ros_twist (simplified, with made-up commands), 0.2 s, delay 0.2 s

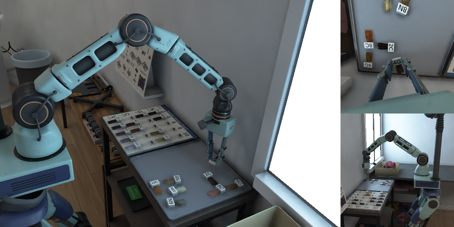R 604 -148 65, 0 0 -100, -33 95 0, 31. Base. Camera -31 -864 760, 45 75 -48, 87 -49 5

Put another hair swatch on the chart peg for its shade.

twist: {linear: {x: -0.039, y: 0.271, z: -0.001}, angular: {x: -0.01, y: 0.04, z: 1.77}}
gripper: {position: 0.000}
cmd_vel: {linear: {x: 0.000, y: 0.000}, angular: {z: 0.00}}
